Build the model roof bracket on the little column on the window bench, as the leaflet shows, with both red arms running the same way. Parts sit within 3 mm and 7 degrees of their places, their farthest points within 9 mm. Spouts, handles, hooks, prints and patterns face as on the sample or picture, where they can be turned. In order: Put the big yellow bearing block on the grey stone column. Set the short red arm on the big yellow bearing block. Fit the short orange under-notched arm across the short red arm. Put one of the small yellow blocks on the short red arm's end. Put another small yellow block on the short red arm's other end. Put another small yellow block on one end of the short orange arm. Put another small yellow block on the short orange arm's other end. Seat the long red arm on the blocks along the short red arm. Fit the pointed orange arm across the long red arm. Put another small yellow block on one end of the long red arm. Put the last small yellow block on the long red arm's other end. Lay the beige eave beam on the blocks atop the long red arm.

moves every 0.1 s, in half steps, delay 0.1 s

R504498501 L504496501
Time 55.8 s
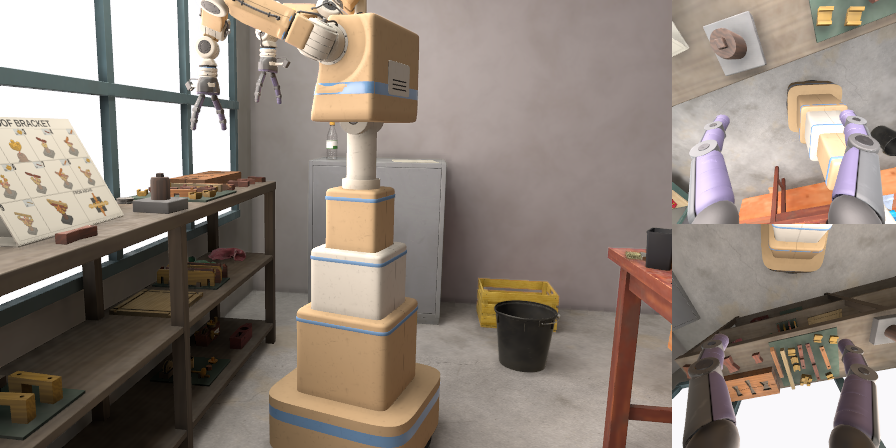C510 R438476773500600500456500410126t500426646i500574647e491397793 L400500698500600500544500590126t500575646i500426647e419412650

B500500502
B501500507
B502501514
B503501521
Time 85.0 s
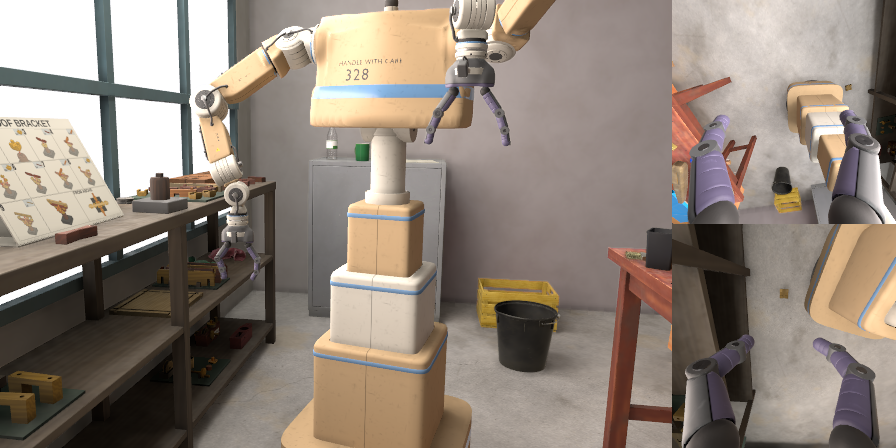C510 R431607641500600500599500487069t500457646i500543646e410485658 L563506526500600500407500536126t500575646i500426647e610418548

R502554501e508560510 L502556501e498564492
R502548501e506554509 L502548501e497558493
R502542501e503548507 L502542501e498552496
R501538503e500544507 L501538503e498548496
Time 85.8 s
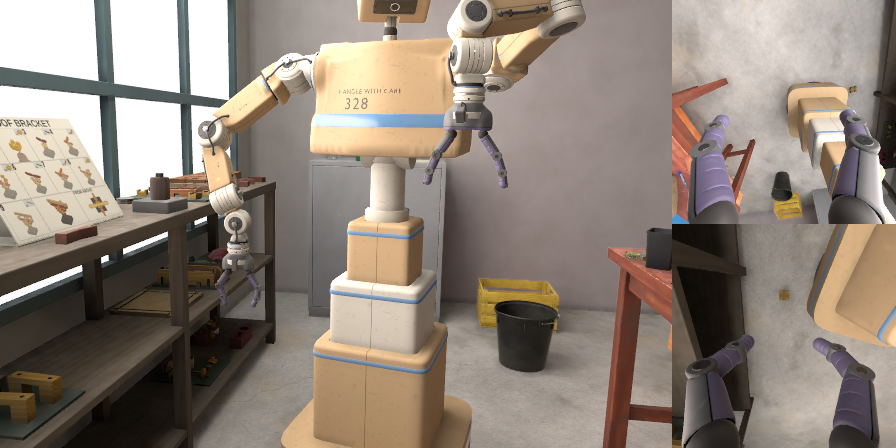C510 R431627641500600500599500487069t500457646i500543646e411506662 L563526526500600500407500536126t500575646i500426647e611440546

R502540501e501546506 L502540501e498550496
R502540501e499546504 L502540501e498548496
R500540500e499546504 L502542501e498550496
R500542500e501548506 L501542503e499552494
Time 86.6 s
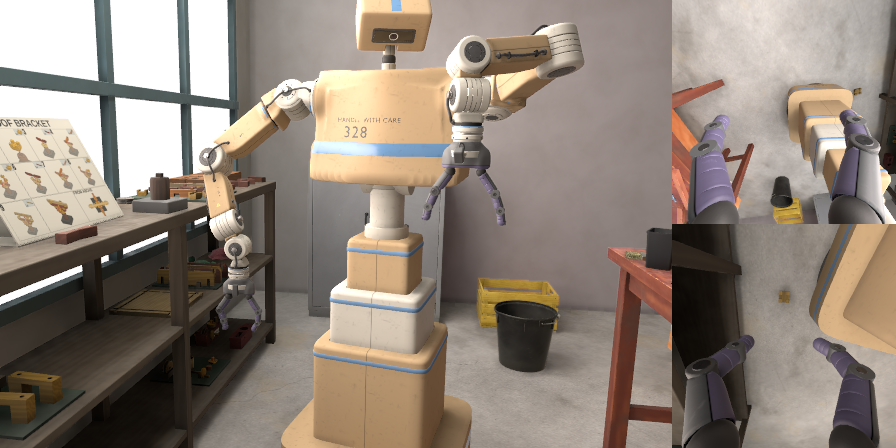C510 R431645641500600500599500487069t500457646i500543646e411526664 L564544526500600500407500536126t500575646i500426647e611461545

R502540501e502548504 L502540501e499552494
R502540501e502546504 L502540501e499550494
R500536500e499542504 L501536503e498544496
R500536500e499544504 L502538504e498544496
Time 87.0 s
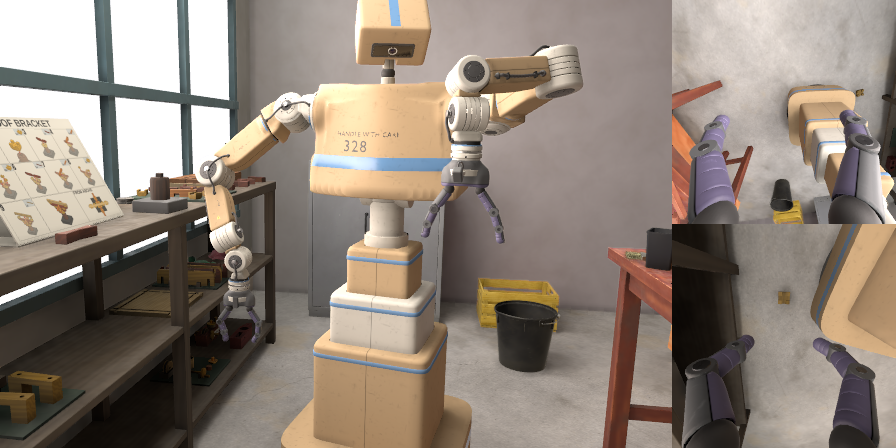C510 R431655641500600500599500487069t500457646i500543646e411537666 L563554526500600500407500536126t500575646i500426647e612473544

R502538501e501546506 L503538502e498544496
R501536498e500544507 L502536501e498542496
R501526498e496538509 L502526501e497534498
R502518501e497528508 L501516503e498524499
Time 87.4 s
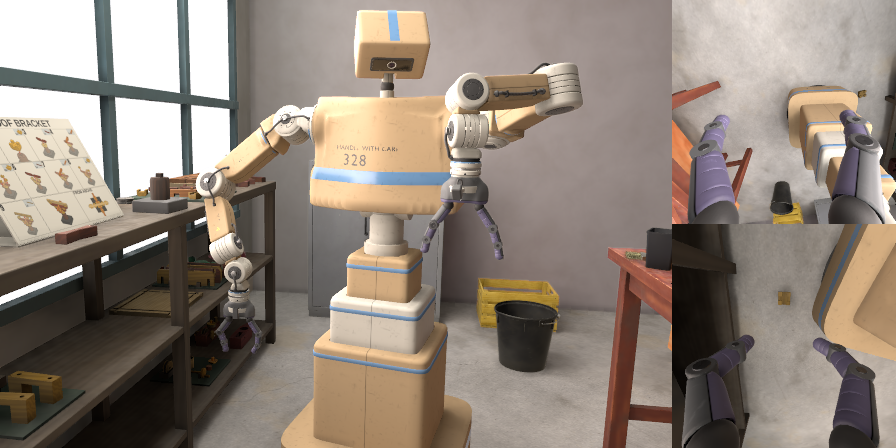C510 R431662641500600500599500487069t500457646i500543646e411544667 L563561526500600500407500536126t500575646i500426647e612480543

Re500514507 L502506501
R500500500 L502500501
hold
hold
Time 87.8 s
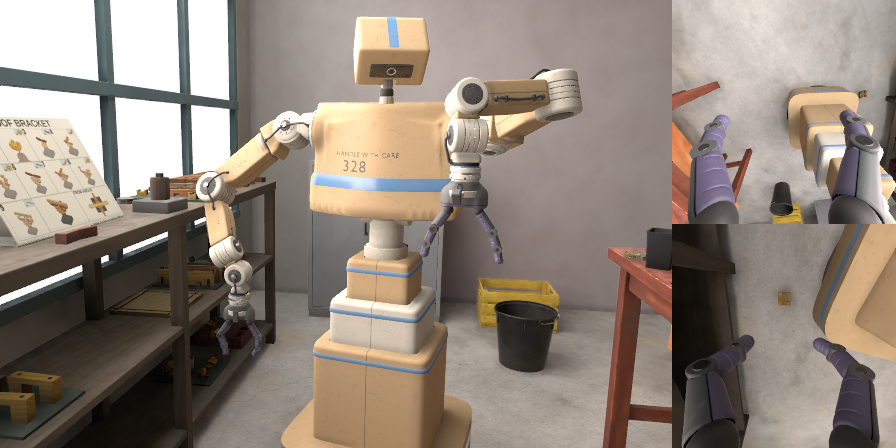C510 R431663641500600500599500487069t500457646i500543646e411548669 L563562526500600500407500536126t500575646i500426647e612483543

hold
R500512500
R502526501
R502534501
R502530501
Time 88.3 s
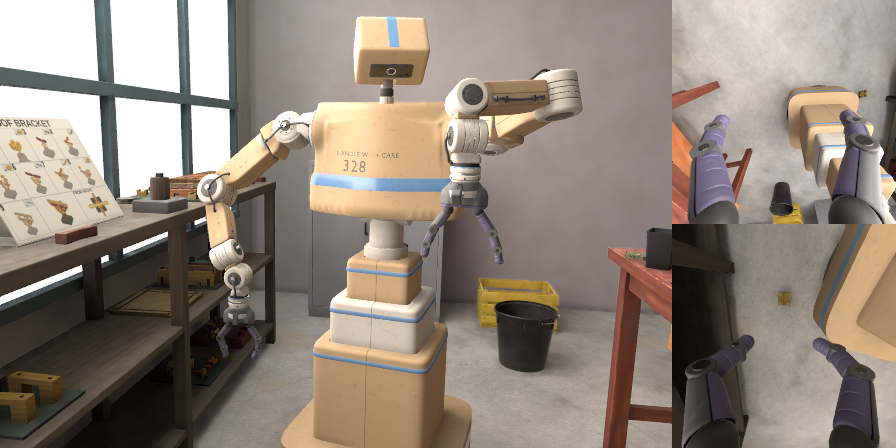C510 R431667641500600500599500487069t500457646i500543646e414551667 L563563526500600500407500536126t500575646i500426647e612483543

R502516501
hold
R502498501
hold
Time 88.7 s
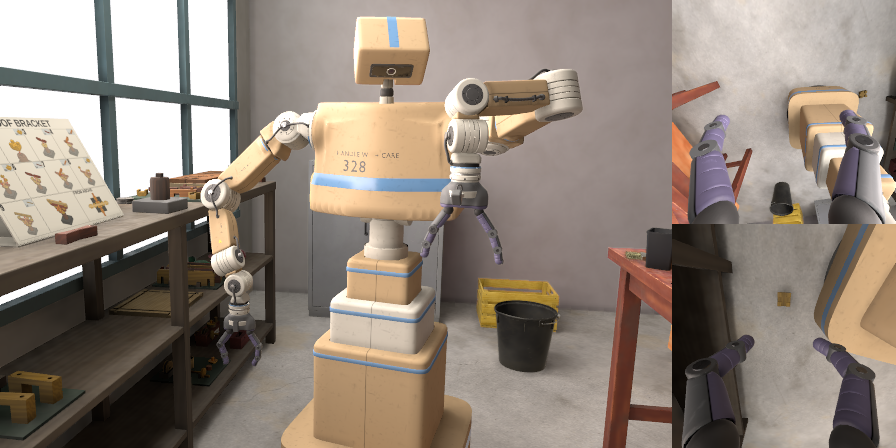C510 R431671641500600500599500487069t500457646i500543646e415552667 L563563526500600500407500536126t500575646i500426647e612483543

R502500501
R502502501 L502502501
R502508501e502514504 L502510501e497512498
R501516503e501522506 L501518503e497522498
R501526503e501532506 L501526503e498530496
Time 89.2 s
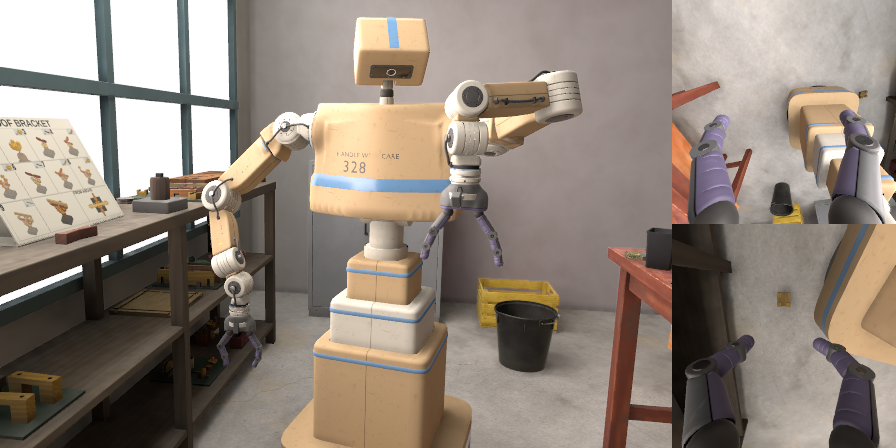C510 R431673641500600500599500487069t500457646i500543646e415555667 L563565526500600500407500536126t500575646i500426647e612485543

R500530500e499536504 L502530501e498534496
R503538502e501544503 L503538502e499542494
R502544501e503548502 L502544501e499546494
R502552501e508554498 L502554501e497550493
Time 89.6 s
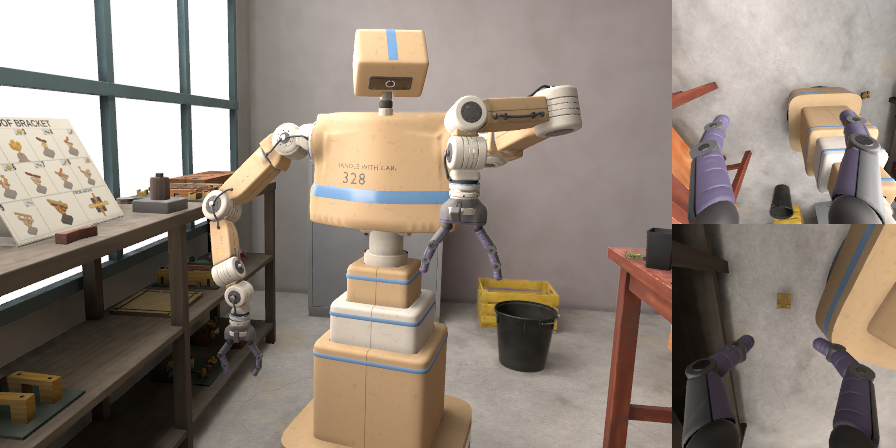C510 R432680641500600500599500487069t500457646i500543646e415561668 L563572526500600500407500536126t500575646i500426647e612491542

R501548503e506550499 L502550501e497548493
R501542503e501546498 L501544503e497546493
R499538502e500542500 L501538503e499542494
R500538500e500542500 L502538501e499542494
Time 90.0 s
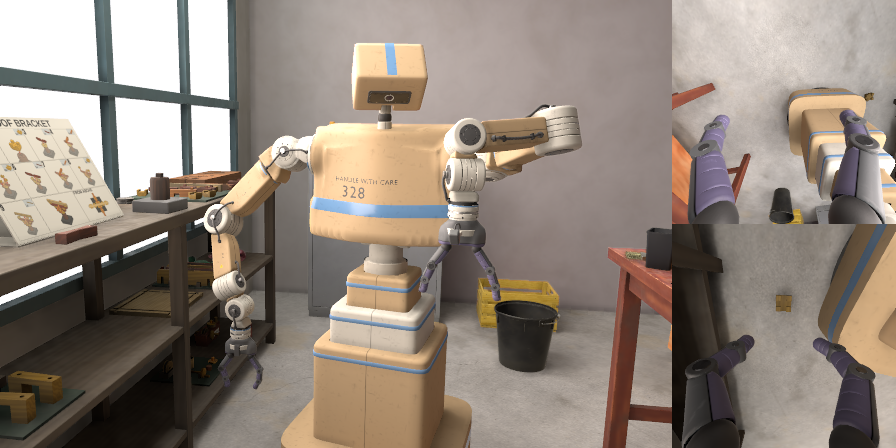C510 R432691642500600500599500487069t500457646i500543646e416573668 L563584526500600500407500536126t500575646i500426647e612503541

R502538501e500542500 L502536501e499540494
R502538501e497542501 L502538501e497542493
R501538503500500500500e497544501 L502540501e497544493
R499542502e500546500 L502544501e497546493
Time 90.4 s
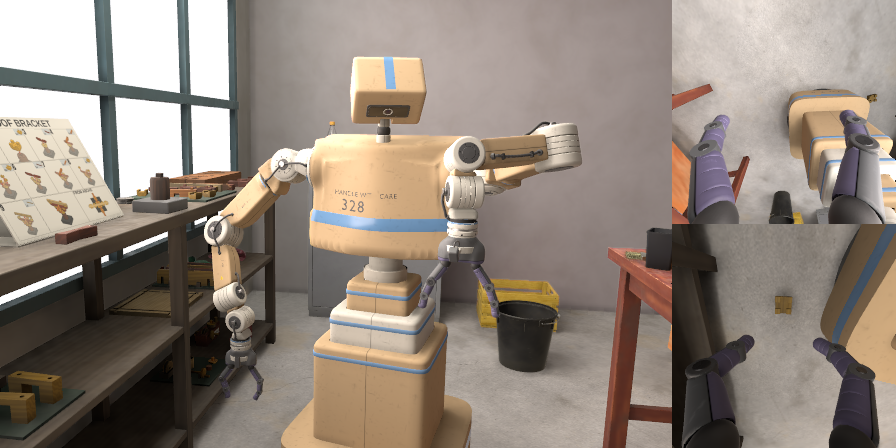C510 R432699642500600500599500487069t500457646i500543646e416580669 L563591526500600500407500536126t500575646i500426647e613509540

R500540500e500544500 L501540503e497544493
R502540501e498544499 L501540503503500499500e497544493
R502540501e498544499 L502540501e498544492
R502540501500500500500e499544497 L502542501500500500500e498546492
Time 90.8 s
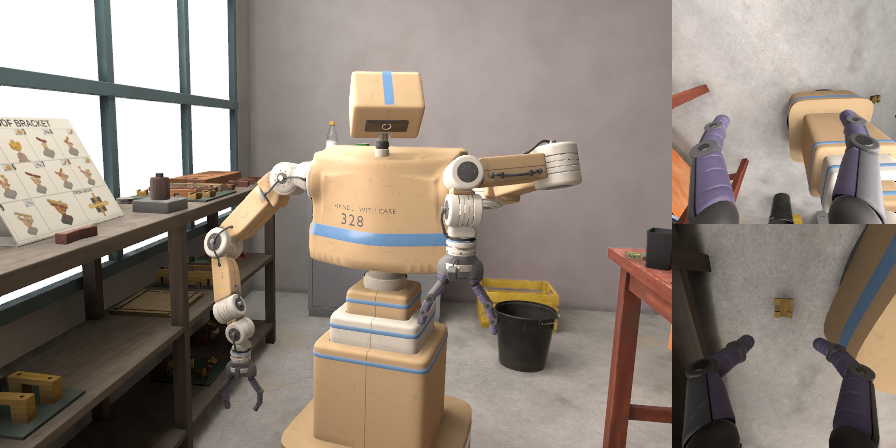C510 R432708642500600500599500487069t500457646i500543646e416589669 L563600526500600501407500536126t500575646i500426647e613518538

R502538501e499544497 L502540501e500542493
R500538500e498542499 L502538501e500542493
R500538500e498544499 L502538501e498542492
R500538500e498544499 L501538503e498544492
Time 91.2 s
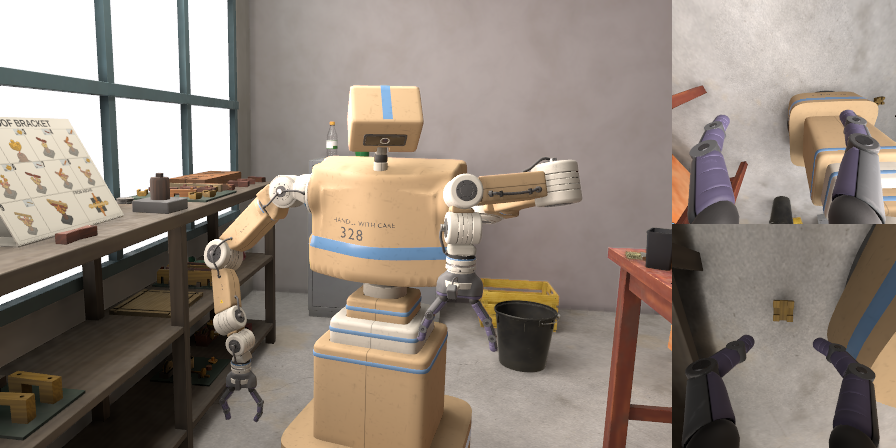C510 R432717642500600500599500487069t500457646i500543646e416598669 L563609526500600501407500536126t500575646i500426647e613527537

R500540500e498544499 L501542503e498544492
R502540501e498544499 L502542501e498544492
R502540501e498544499 L502540501e498544492
R499542502e499544497 L502540501e498544492
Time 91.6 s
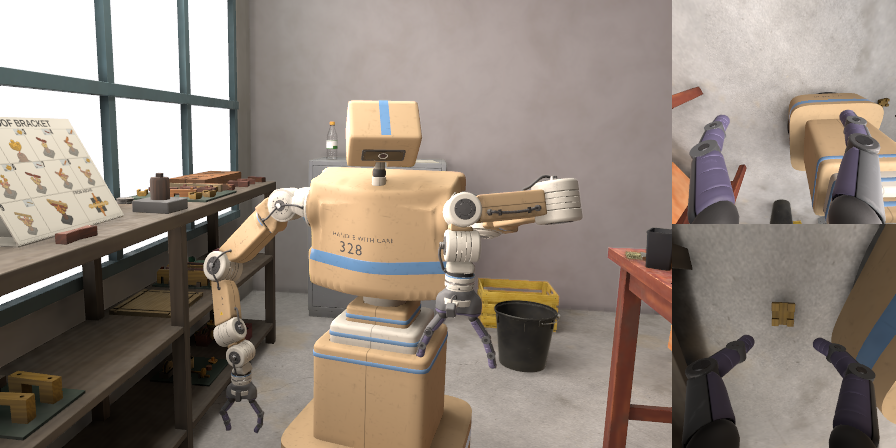C510 R432725642501600500599499487069t500457646i500543646e415607669 L563618526500600501407500536126t500575646i500426647e614536536

R499540502e498544499 L502540501e498544492
R500536500e498542499 L502538501e498542492
R500538500e498542499 L501538503e498542492
R500542500e501546498 L501542503e497546491
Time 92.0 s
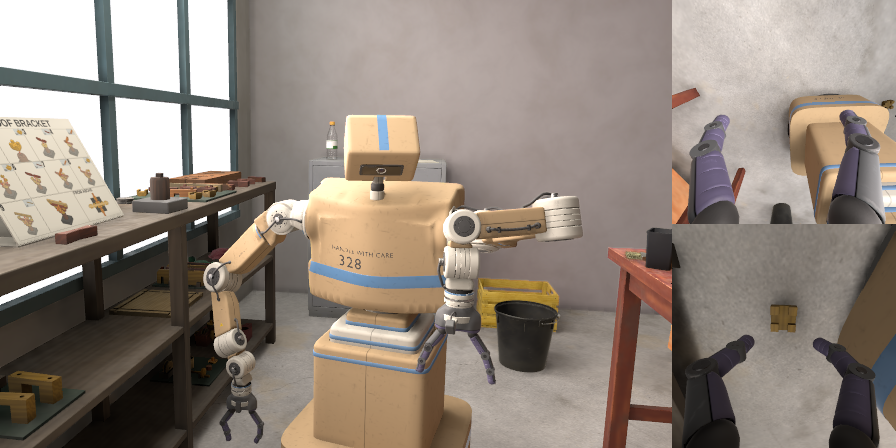C510 R432734642500600500599500487069t500457646i500543646e415615669 L564627526500600501407500536126t500575646i500426647e614545534

R500538500e498544499 L502538501e498544492
R500536500e498542499 L502536501e498542492
R501538498e499542497 L502538501e498542492
R500540500e501544498 L502540501e497542491
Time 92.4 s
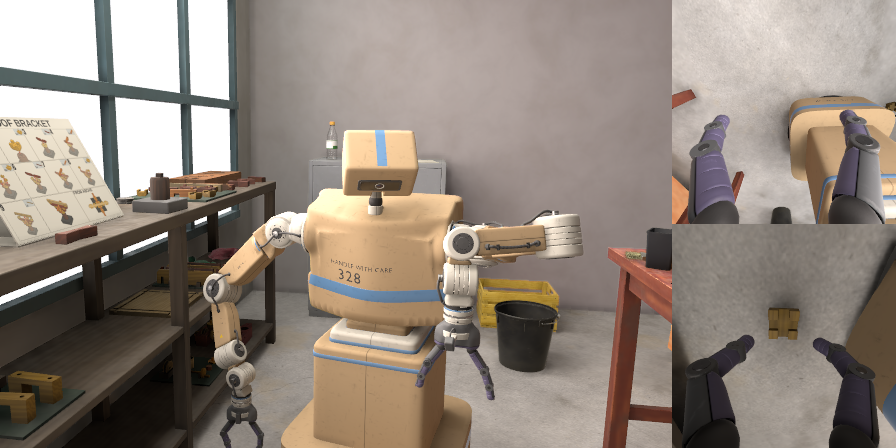C510 R432744642501600500599500487069t500457646i500543646e414626669 L564637526500600501407500536126t500575646i500426647e614556532

R498536499e498542499 L502536501e498540492
R500536500e497540501 L501534503e498540492
R499532497e494538501 L499530502e498540492
R499524497e493534503 L500524500e500534493
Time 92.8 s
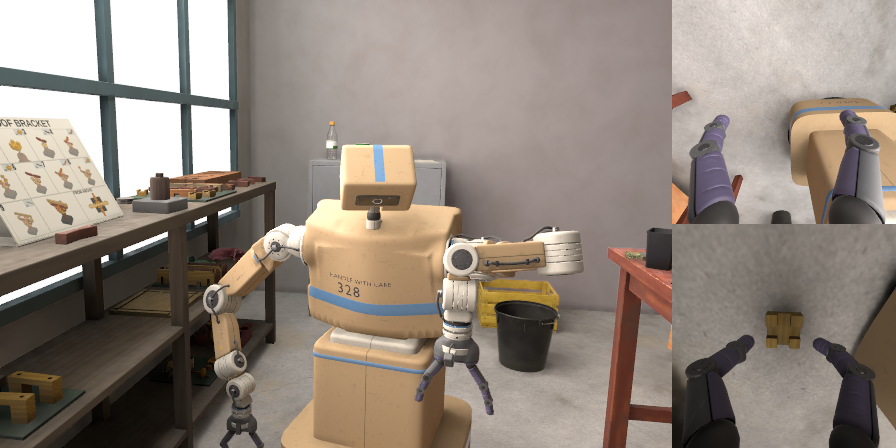C510 R432752642500600500599500487069t500457646i500543646e414635669 L563644526500600501407500536126t500575646i500426647e615564530

R499516497e496522502 L501516498e499524494
R499508497e502512501 L502506501
R498502499499500502500
hold
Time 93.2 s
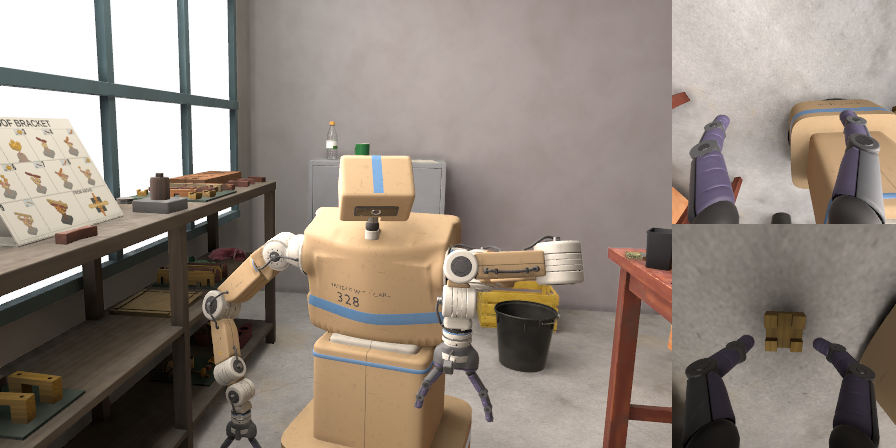C510 R431755641500600500599500487069t500457646i500543646e413638670 L564646526500600501407500536126t500575646i500426647e615567530

hold
hold
hold
R502510501t500503500i500496500
R502522501t500513499i500481498
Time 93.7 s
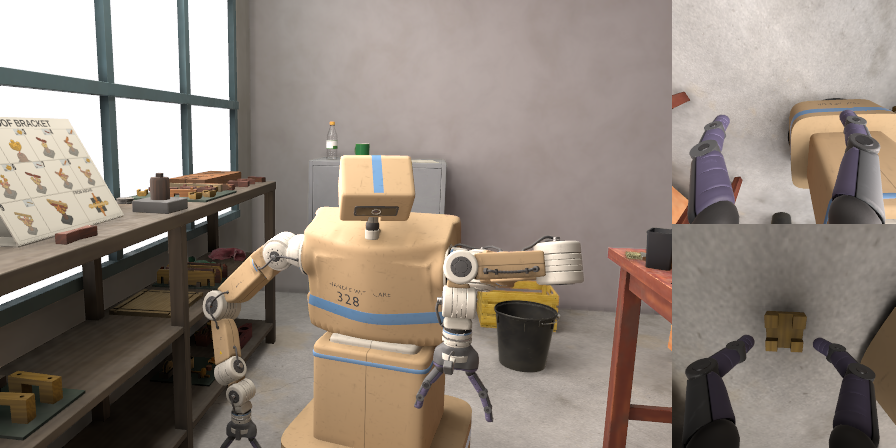C510 R431755641500600500599500487068t500457646i500542646e414638670 L564647526500600501407500536126t500575646i500426647e615567530

R502532501498500499500t500506500i500491500 L502498501497500501500
R502536501t500499500i500502500
R502534501i500508501 L502498501500500500500
R500524500
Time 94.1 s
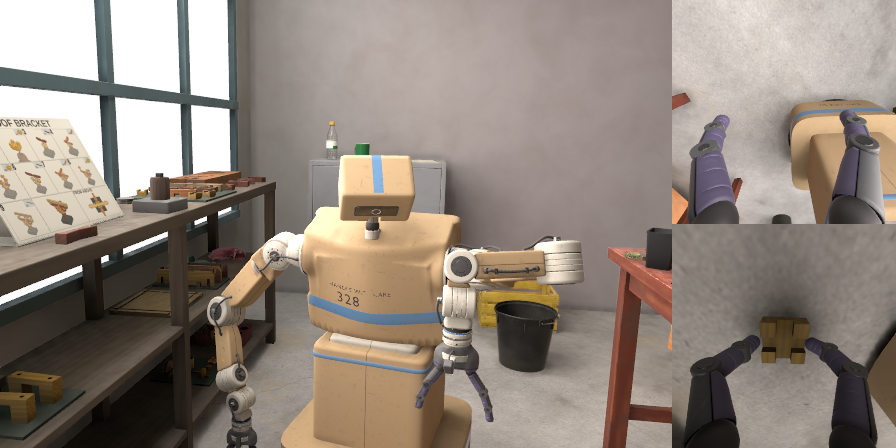C510 R432763641501600499599499487059t500461646i500536646e418643667 L564646526500600500407500536126t500575646i500426647e615567530

R500510500
hold
L499498502
R502498501
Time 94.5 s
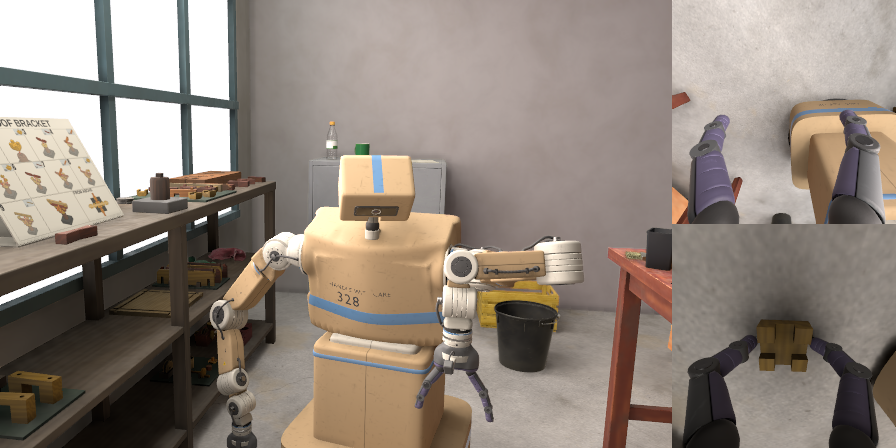C510 R432764641500600499599500487062t500460646i500538647e419644667 L564647526500600500407500536126t500575646i500426647e615567530

hold
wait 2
R500500500
hold
hold
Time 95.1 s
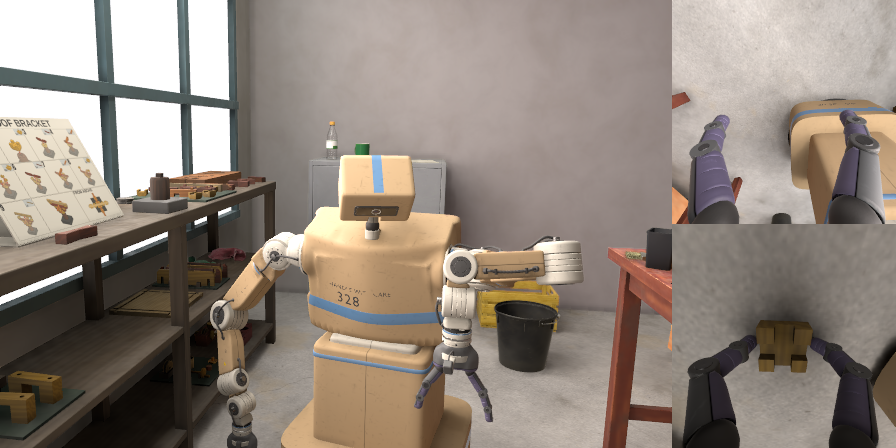C510 R432765641500600499599500487062t500460646i500539647e419644667 L563647526500600500407500536126t500575646i500426647e615567530

hold
R500496500t500511500i500489500
R500494500t500508499i500488498
Rt500503500i500496500
Rt500507499i500489498
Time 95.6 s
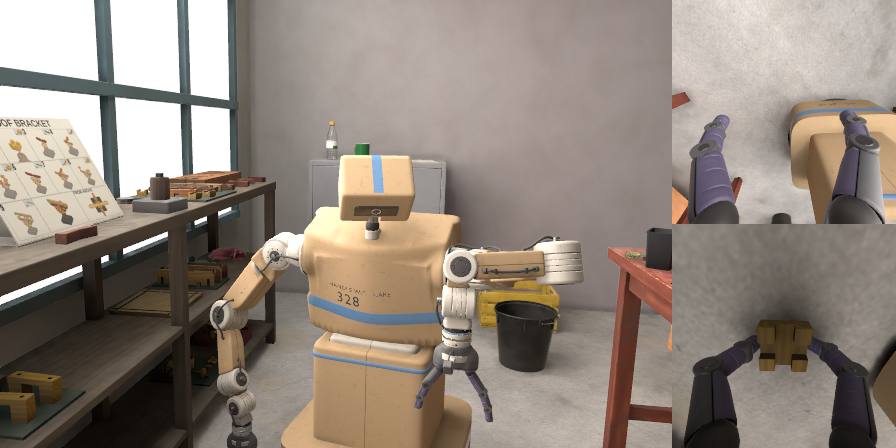C510 R432764641500600499599500487051t500465646i500533646e419644667 L563647526500600500407500536126t500575646i500426647e615567530

Rt500522495i500471491
Rt500533488i500455480
Rt500534487i500453478
Rt500534486i500452476
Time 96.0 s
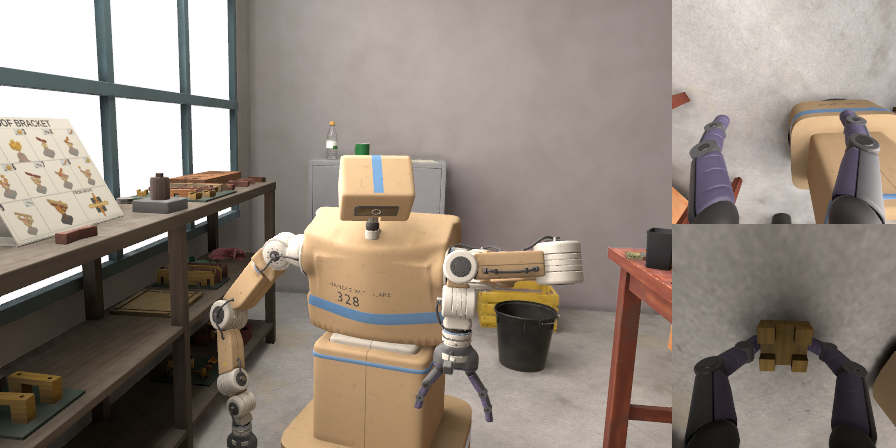C510 R432764641500600499599500487048t500468646i500532646e419644667 L563647526500600500407500536126t500575646i500426647e615567530

R500494500
R500492500t500533487
R500486500 L502498501
R500484500
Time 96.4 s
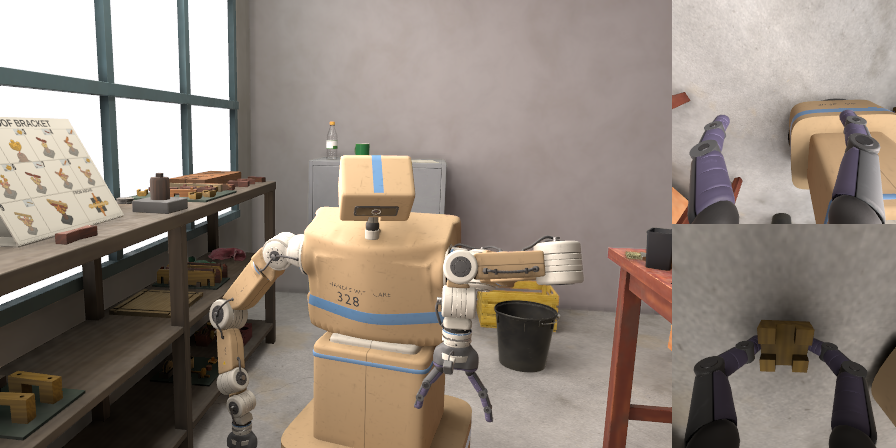C510 R432763641500600499599500487047t500468645i500532646e418643667 L563647526500600500407500536126t500575646i500426647e615567530

R500486500
hold
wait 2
R498496499 L502496501
R498490499e501496498 L502490501e499494502
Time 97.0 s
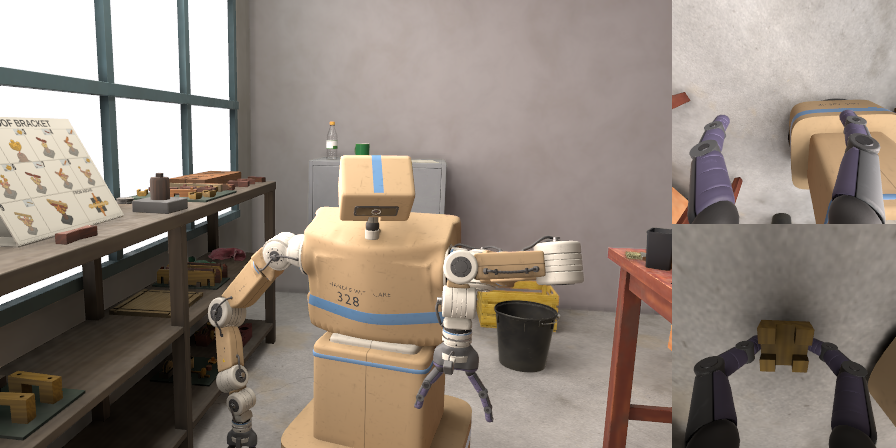C510 R432762641500600499599500487047t500468645i500532646e418642668 L564647526500600500407500536126t500575646i500426647e615567530

R499482497e503488499 L499480502e498484503
R499474497e504480501 L499472502499500502500e497476505
R498468499e506472502 L502466501e498470506
R498458499e506464502 L502458501e497462508
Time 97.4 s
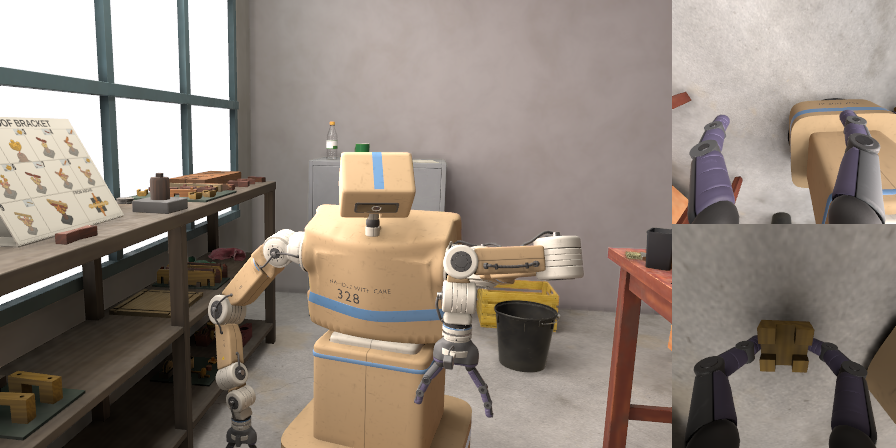C510 R431759640500600499599500487047t500468645i500532646e418640668 L563643526500600500407500536126t500575646i500426647e615564531

R501452498e505458503 L502454501e496458507
R501446498e501454506 L502446501e496454509
R502444501e499454509 L502444501e496452509
R500450500e501456506 L499450502e496456507
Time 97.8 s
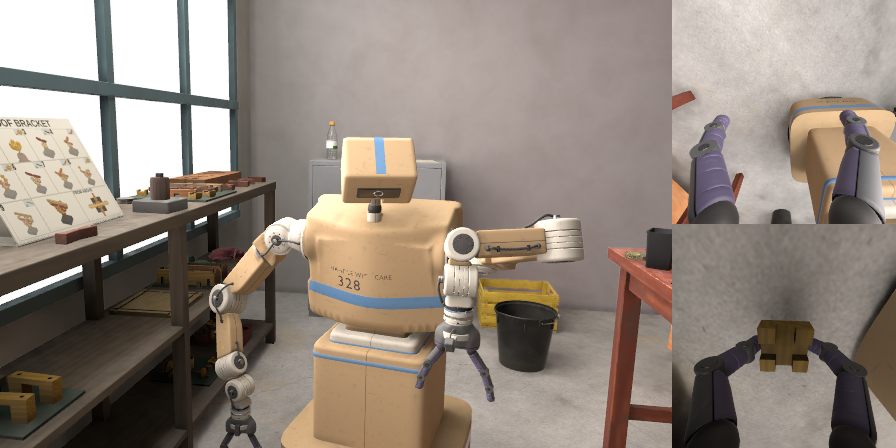C510 R431748640500600499599500487047t500468645i500532646e418629670 L564632526499600500407500536126t500575646i500426647e615552533

R498454499e503458502 L499454502497500501500e496458507
R500456500e504460501 L502456501e496460507
R501454503e503460502 L502456501e496460507
R500456500e506460502 L502456501e496460507
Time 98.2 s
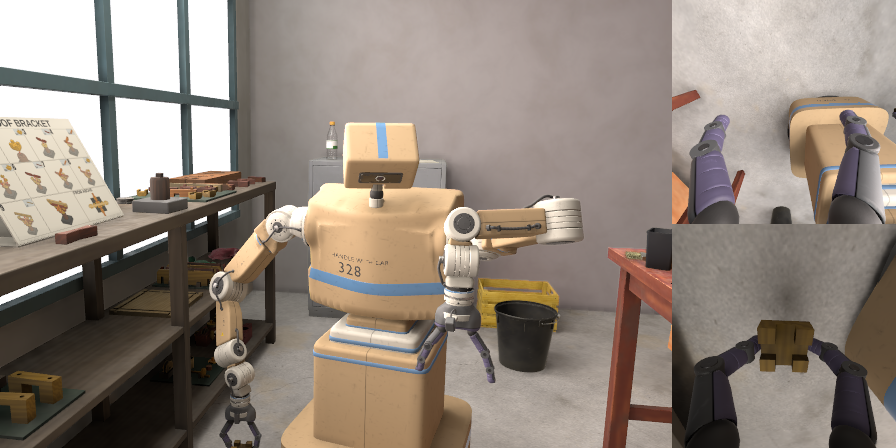C510 R431740640500600499599500487047t500468645i500532646e419622670 L563624526499600499407500536126t500575646i500426647e615546535

R500456500e506460502 L502456501e496458507
R502456501e506460502 L502458501e496460507
R502452501e503458502 L501454503e496458507
R502456501e504460501 L501456503e494460506
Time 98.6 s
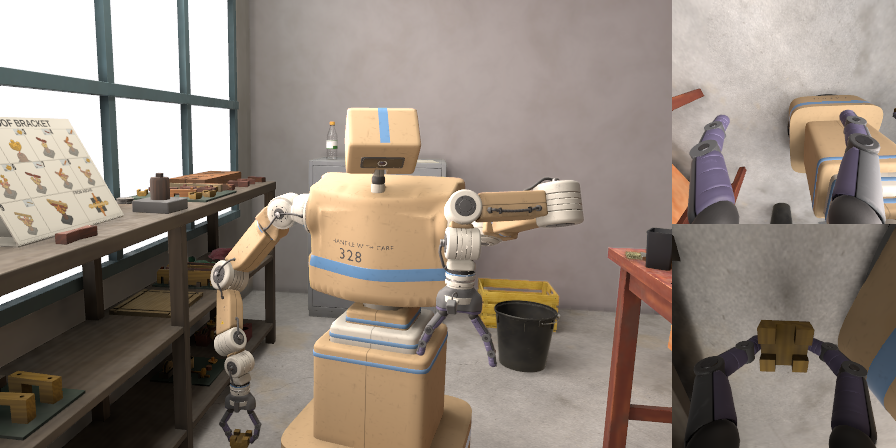C510 R431731640500600499599500487047t500468645i500532646e420614671 L563615526499600499407500536126t500575646i500426647e615537536

R500456500e504460501 L502456501e494458506
R500458500e504462501 L502458501e494460506
R499456502e503460499 L502458501e494460506
R501454503e502458501 L502454501e494460506
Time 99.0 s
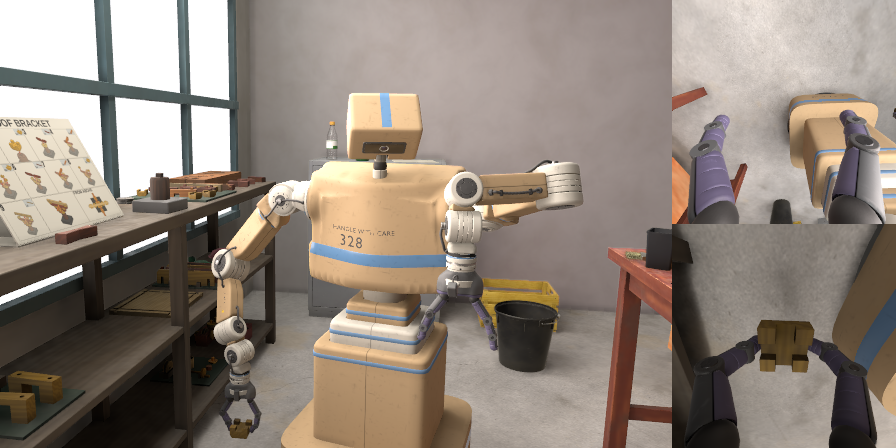C510 R431722640500600499599500487047t500468645i500532646e420605672 L563606526499600499407500536126t500575646i500426647e614528538

R502454501e503458502 L502454501500500500500e494458506
R502456501e504460501 L501458503e495460504
R500458500e506460499 L501458503e495460504
R500456500e504460501 L502456501e495460504
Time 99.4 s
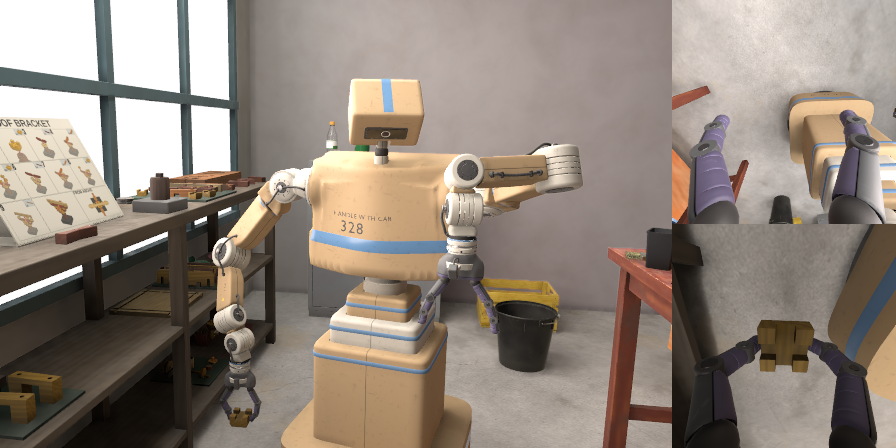C510 R431713640500600499599500487047t500468645i500532646e421596672 L564598526500600499407500536126t500575646i500426647e614519539

R502456501e504460501 L502458501e495460504
R502454501e504458501 L500454500e495458504
R501454503e504458501 L502454501e495456504
R502454501e503458499 L502456501e495458504
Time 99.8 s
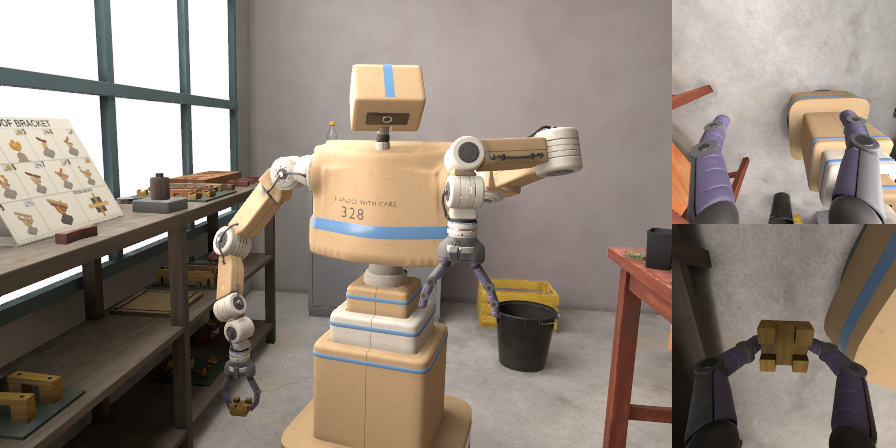C510 R431704640500600499599500487047t500468645i500532646e422588673 L563589526500600499407500536126t500575646i500426647e613510540

R502452501e502456501 L502454501e495458504
R502456501e504460501 L501456503e495460504
R501456503e504460501 L501456503e495460504
R501456503e504458498 L502456501e495458504
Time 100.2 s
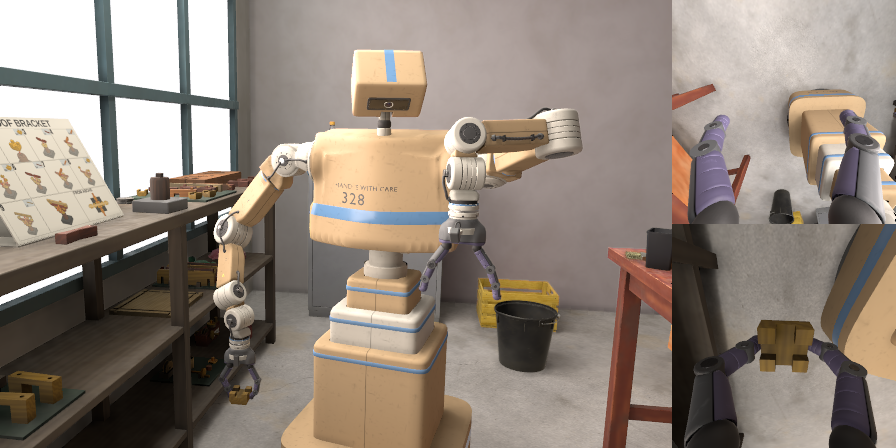C510 R431696640500600499599500487047t500468645i500532646e423579673 L563580526500600499407500536126t500575646i500426647e613501541

R501454503e503458499 L502456501502500501500e495458504
R502454501e503458499 L502456501e495458504
R502454501e506458499 L502456501e493458503
R501462503e510462495 L502464504e494462501
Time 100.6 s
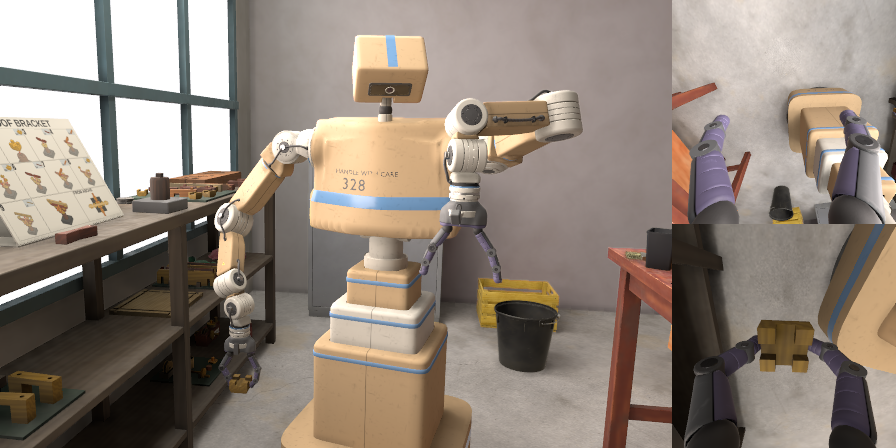C510 R431686641500600499599500487047t500468645i500532646e423570673 L563571526499600500407499536126t500575646i500426647e613492542

R501466503e512466493 L501468503e494464501
R502476501e508478495 L502476501e494476501
R502484501e501488498 L503484499e494488501
R501490503e500496500 L502492501500500500500
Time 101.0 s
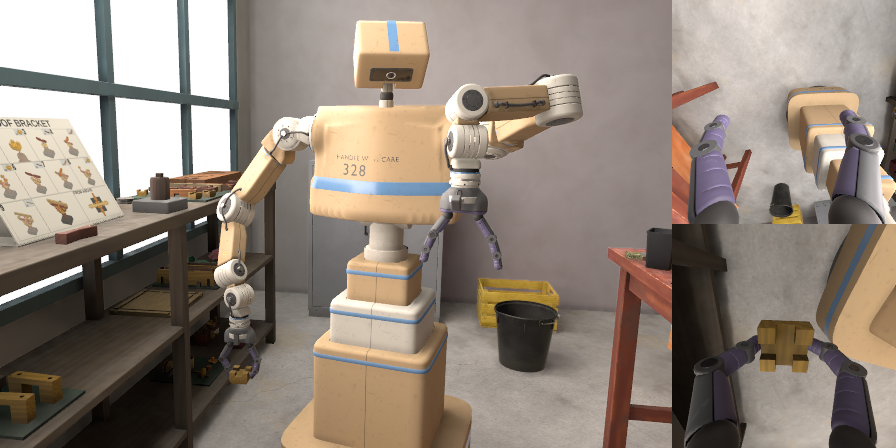C510 R431680641500600499599500487047t500468645i500532646e425563673 L563565526499600500407499536126t500575646i500426647e612485543

hold
hold
hold
R500494500 L502492501
R501486498e499492497 L502486501e496490499
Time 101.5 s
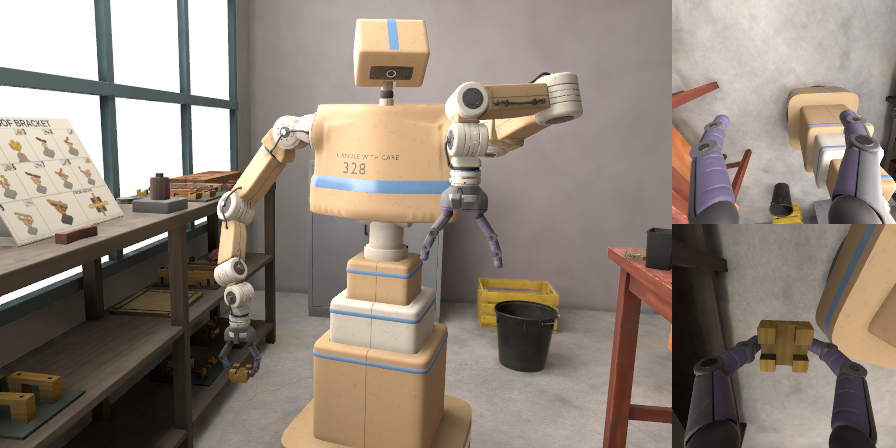C510 R431680641500600499599500487047t500468645i500532646e425562673 L563564526500600500407500536126t500575646i500426647e612485543

R501476498e501482498 L502476501e494480501
R500466500e504472498 L502468501e496470502
R500460500e504464498 L502460504e496462502
R498450499e500456500 L502450504e495456504
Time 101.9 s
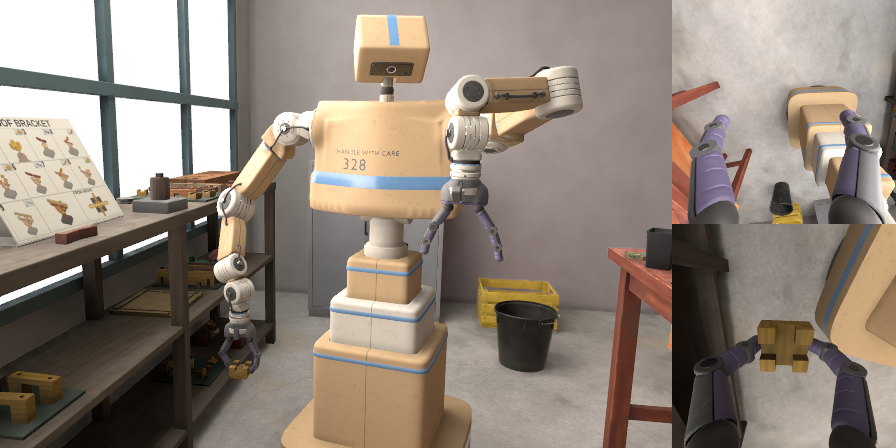C510 R431675641500600499599500487047t500468645i500532646e425557673 L563559526500600500407500536126t500575646i500426647e612478543

R500442500e495452504 L502442501e495452504
R500442500e497452505 L502444501e495452504
R502452501e503458499 L501452503e494456501
R502452501e501458498 L501454503e494456501
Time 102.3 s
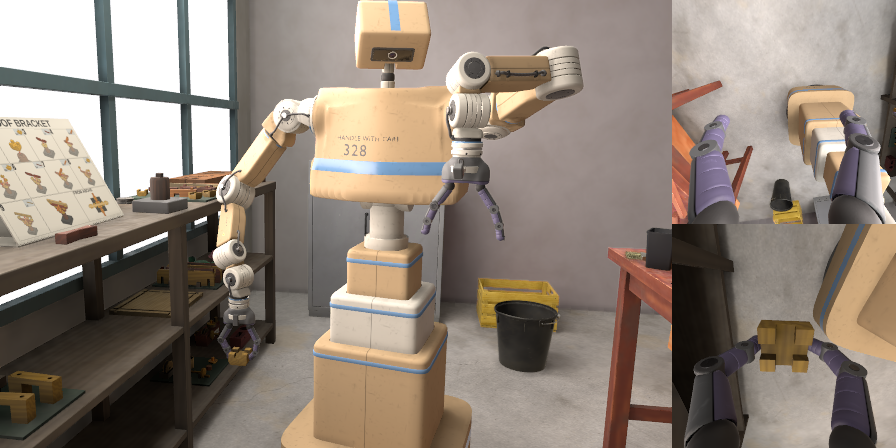C510 R431665641500600499599500487047t500468645i500532646e425549674 L563549526500600500407500536126t500575646i500426647e612471544

R502454501e502458497 L502454501e494456501
R501454503e501458498 L503454502e496458502
R502454501e501458498 L502454501e496458502
R499452502e501458498 L502454501e494456501
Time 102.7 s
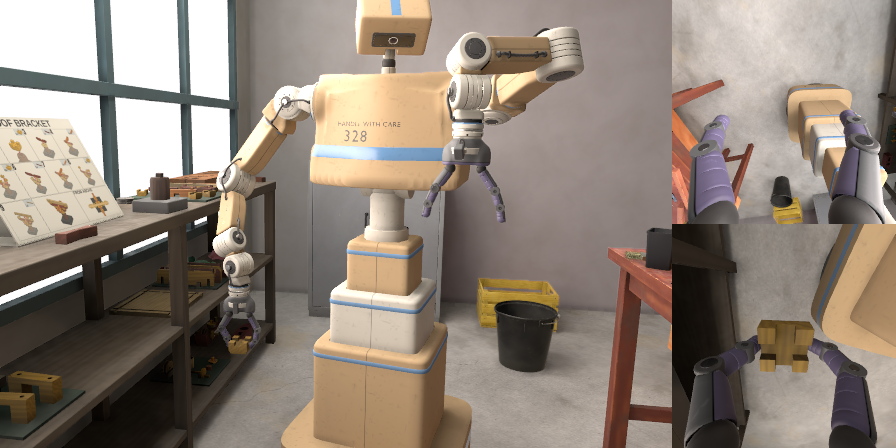C510 R431656641500600499599500487047t500468645i500532646e425540674 L563541526500600500407500536126t500575646i500426647e612462545

R502454501e503460499 L502456501e494458501
R502456501e504460498 L502456501e494460501
R502454501e502458497 L501454503e494458501
R500452500e501456498 L501452503e494456501
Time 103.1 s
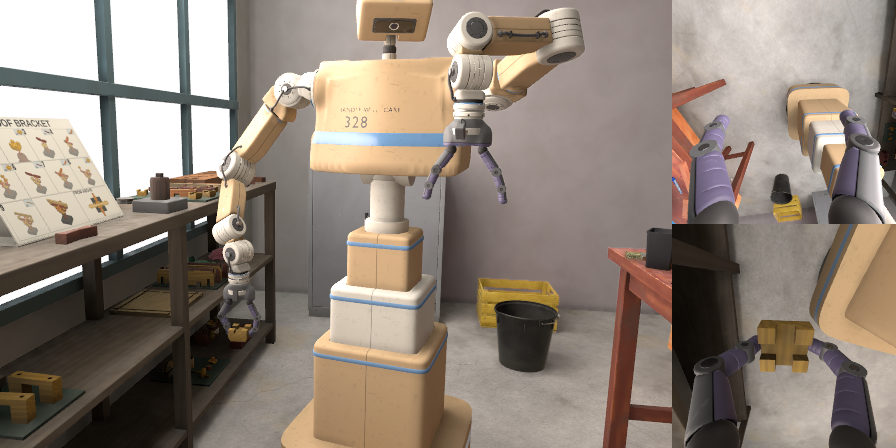C510 R431647641500600499599500487047t500468645i500532646e425531675 L563532526500600500407500536126t500575646i500426647e612453545

R500454500e502458497 L502456504e494458501
R501456503e502460497 L503458502e496460499
R502454501e502458497 L502456501e496458499
R502454501e502458497 L502454501e494456501
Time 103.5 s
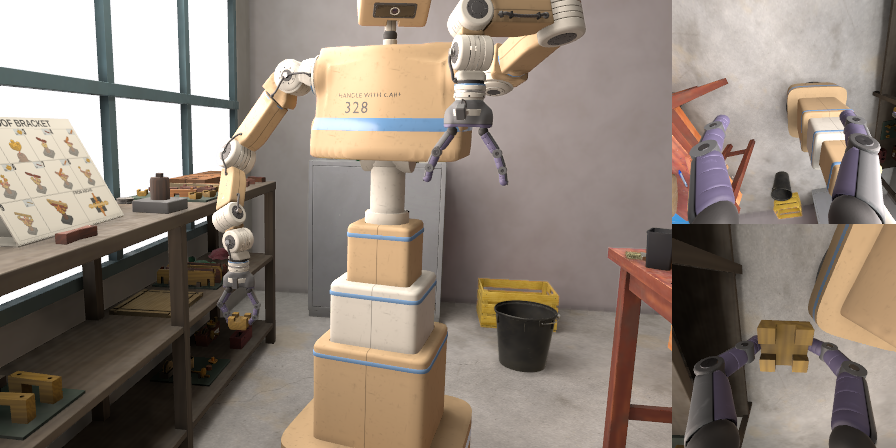C510 R431638641500600499599500487047t500468645i500532646e426522675 L563523526500600500407500536126t500575646i500426647e611444546

R502454501e502458497 L501454503e494456501
R502452501e501458498 L503452502e496456499
R502450501e501456498 L502452501e496456499
R502452501e502458497 L502454501e496456499
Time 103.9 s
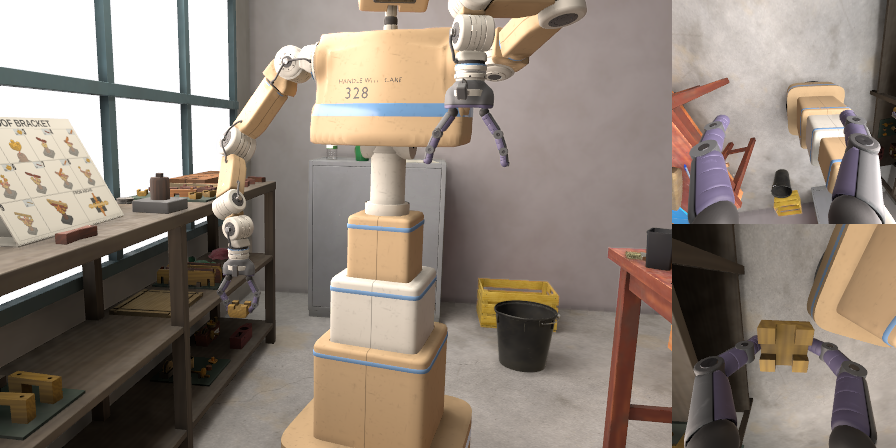C510 R431629641500600499599500487047t500468645i500532646e426513675 L563513526500600500407500536126t500575646i500426647e611434546

R502458501e506460494 L501458503e496458499
R501468503e509466489 L502468504e497466498
R502478501e507478490 L503478502e497478498
R502486501e501492496
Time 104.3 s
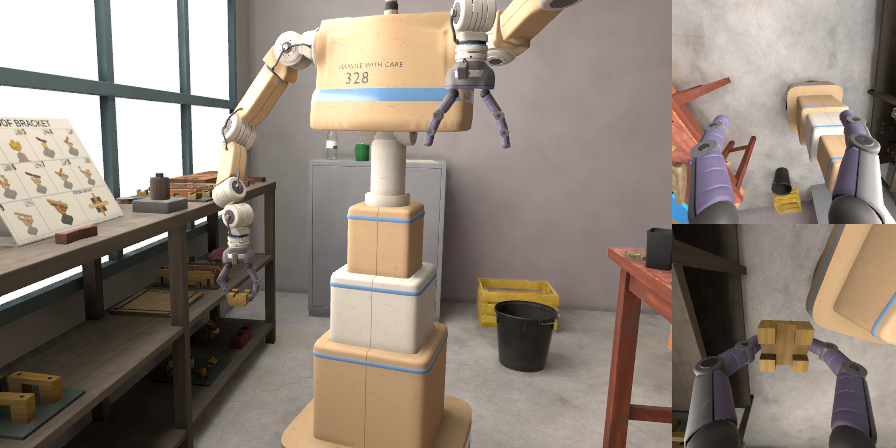C510 R431621641500600499599500487047t500468645i500532646e427504674 L563505526500600500407500536126t500575646i500426647e611426546

hold
hold
hold
hold
